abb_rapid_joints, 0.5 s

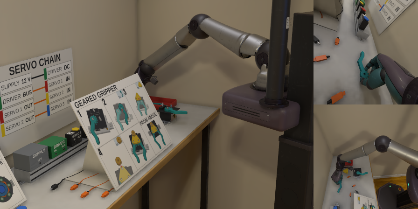R joints 2 78 12 48 33 53 -102, 686 153 15, 0 1 -100, 14 99 1, 12, tips 15 28 124, 15 66 125, 7 43 69, -9 40 61, -21 39 55. Torso joints 737. Base. Camera -795 1275 650, 72 -63 -30, -66 -75 -1
MoveAbsJ [1.7,78.0,11.9,48.5,32.5,52.9,-101.6], vmax, fine, tool0;
g_MoveTo 11.5;
Set_thumb [15.3,28.1,124.1];
Set_index [14.9,65.9,125.3];
Set_middle [6.5,43.3,68.6];
Set_ring [-9.4,39.7,61.2];
Set_little [-21.1,39.4,55.2];
Set_torso [736.8];
Set_base [0.0,0.0,0.0];

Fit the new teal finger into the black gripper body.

MoveAbsJ [2.0,75.3,12.1,47.0,29.7,60.6,-103.6], vmax, fine, tool0;
g_MoveTo 0.0;
Set_thumb [17.0,45.0,119.3];
Set_index [17.7,48.1,119.8];
Set_middle [6.6,43.3,63.8];
Set_ring [-10.3,40.7,57.6];
Set_little [-21.0,41.2,51.9];
Set_base [0.0,0.1,0.0];
